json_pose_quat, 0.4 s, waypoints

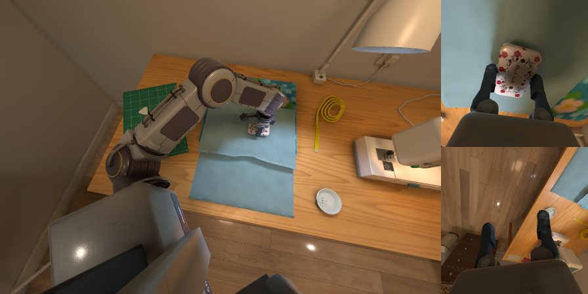R 317 -337 410, 0 0 -100, 0 100 0, 72. L 487 265 67, 0 0 -100, 59 81 0, 57. Base. Head 64 69. Camera 185 50 661, 16 32 -93, 90 -44 0
{"right": {"position": [0.317, -0.337, 0.410], "rotation": [0.001, 0.000, 1.000, -0.001], "gripper": 0.072}, "left": {"position": [0.487, 0.265, 0.067], "rotation": [0.001, 0.310, 0.951, 0.001], "gripper": 0.057}, "base": [0.000, 0.000, 0.000], "head": [1.111, 1.200]}

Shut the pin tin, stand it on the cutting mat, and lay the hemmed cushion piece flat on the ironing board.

{"left": {"position": [0.436, 0.305, 0.111], "rotation": [0.002, 0.314, 0.949, 0.002], "gripper": 0.053}}
